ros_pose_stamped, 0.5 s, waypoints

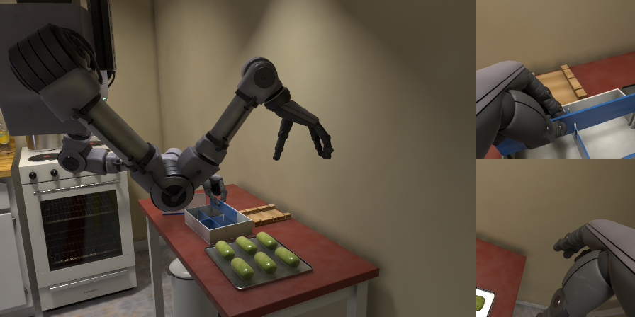R 549 -83 337, 0 -1 -100, 100 1 0, 96, tips 15 -12 123, 26 105 124, 5 106 125, -16 106 122, -40 102 103. L 396 323 84, 25 -42 -87, -94 -32 -11, 0, tips 15 -41 124, 21 -53 126, 5 -53 124, -12 -42 56, -28 -40 50. Base. Camera 238 -982 553, 17 96 -23, 98 -18 -2
right_pose: {position: {x: 0.5491, y: -0.0834, z: 0.3373}, orientation: {x: 0.704, y: 0.710, z: -0.004, w: 0.006}}
right_gripper: {position: 0.0960}
right_thumb: {thumb_x: 0.0150, thumb_y: -0.0120, thumb_z: 0.1231}
right_index: {index_x: 0.0259, index_y: 0.1054, index_z: 0.1244}
right_middle: {middle_x: 0.0050, middle_y: 0.1063, middle_z: 0.1253}
right_ring: {ring_x: -0.0161, ring_y: 0.1062, ring_z: 0.1217}
right_little: {little_x: -0.0397, little_y: 0.1020, little_z: 0.1032}
left_pose: {position: {x: 0.3959, y: 0.3229, z: 0.0835}, orientation: {x: 0.780, y: -0.573, z: 0.231, w: 0.098}}
left_gripper: {position: 0.0000}
left_thumb: {thumb_x: 0.0146, thumb_y: -0.0410, thumb_z: 0.1239}
left_index: {index_x: 0.0210, index_y: -0.0534, index_z: 0.1256}
left_middle: {middle_x: 0.0050, middle_y: -0.0531, middle_z: 0.1245}
left_ring: {ring_x: -0.0117, ring_y: -0.0422, ring_z: 0.0559}
left_little: {little_x: -0.0277, little_y: -0.0400, little_z: 0.0505}
base: {forward: 0.0000, left: 0.0000, turn_left: 0.000}

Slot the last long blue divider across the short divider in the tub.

right_pose: {position: {x: 0.5492, y: -0.0835, z: 0.3374}, orientation: {x: 0.704, y: 0.710, z: -0.004, w: 0.006}}
left_pose: {position: {x: 0.3965, y: 0.3223, z: 0.0429}, orientation: {x: 0.780, y: -0.573, z: 0.231, w: 0.099}}
left_thumb: {thumb_x: 0.0179, thumb_y: -0.0651, thumb_z: 0.1128}
left_index: {index_x: 0.0200, index_y: -0.0387, index_z: 0.1194}
left_middle: {middle_x: 0.0050, middle_y: -0.0427, middle_z: 0.1191}
left_ring: {ring_x: -0.0117, ring_y: -0.0432, ring_z: 0.0559}
left_little: {little_x: -0.0274, little_y: -0.0396, little_z: 0.0512}
